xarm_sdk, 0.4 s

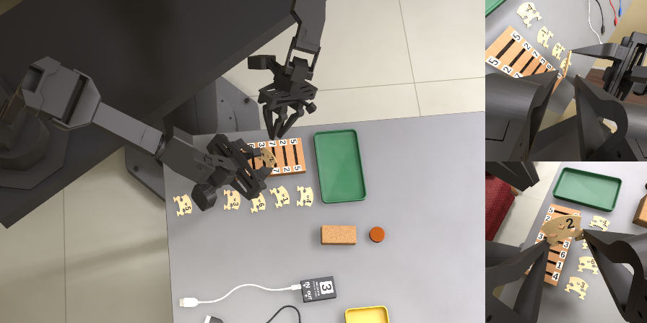R 437 -98 109, 10 65 -75, 99 -4 10, 45. L 415 -46 156, 31 -60 -74, -7 -79 61, 22. Camera 847 -496 1688, -26 22 -94, 63 78 1
right.set_servo_cartesian([436.6, -98.5, 109.3, 172.3, -40.9, 92.8])
right.set_gripper_position(578)
left.set_servo_cartesian([415.4, -45.6, 156.2, 140.5, -17.0, 8.3])
left.set_gripper_position(282)

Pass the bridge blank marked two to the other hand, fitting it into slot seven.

right.set_servo_cartesian([436.4, -98.6, 109.1, 172.3, -40.9, 92.8])
right.set_gripper_position(518)
left.set_servo_cartesian([423.5, -58.6, 139.7, 140.6, -16.5, 9.4])
